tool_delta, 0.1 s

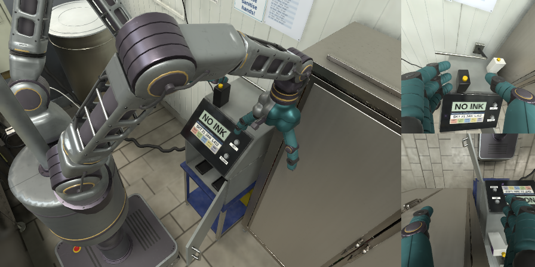R 266 786 618, 0 100 0, -64 0 77, 202, tips 0 -119 232, 37 116 235, 0 116 235, -37 116 235. L 76 757 985, 75 50 42, 59 -23 -77, 98, tips 0 65 232, 37 -61 234, 0 -61 234, -37 -61 234. Camera 2083, 2 77 64, 100 -3 0

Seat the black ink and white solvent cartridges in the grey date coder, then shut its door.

R500500500500500500500 L464501508514510507504t500502500i500498500m500498500r500498500
